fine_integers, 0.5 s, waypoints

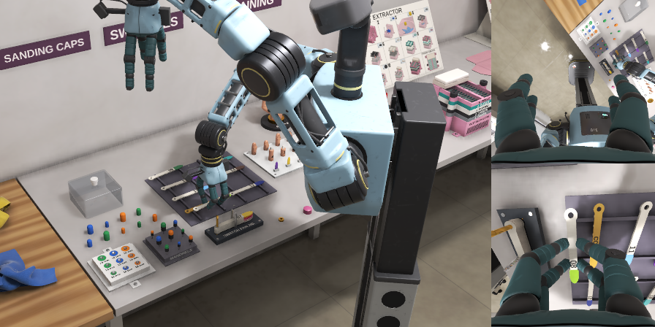R 371 -220 49, -2 0 -100, 63 -78 -1, 7, tips 19 -12 130, 19 11 130, -19 12 130, -19 -11 131. L 454 140 624, 0 0 -100, 0 -100 0, 112, tips 19 66 131, 19 -66 131, -19 -66 131, -19 66 131. Base. Camera 187 1280 1168, 5 -84 -55, -100 -8 3
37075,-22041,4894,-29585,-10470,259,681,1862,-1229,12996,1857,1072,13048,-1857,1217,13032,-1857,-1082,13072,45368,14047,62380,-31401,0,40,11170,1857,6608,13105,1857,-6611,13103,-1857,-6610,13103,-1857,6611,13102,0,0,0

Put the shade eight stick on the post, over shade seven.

31092,-16690,9067,-28641,-10533,2697,0,1862,-394,12709,1857,-388,12372,-1857,-259,12447,-1857,429,12373,45356,14076,62384,-31409,-1,14,11170,1857,6608,13105,1857,-6611,13103,-1857,-6610,13103,-1857,6611,13102,-10,2,-2
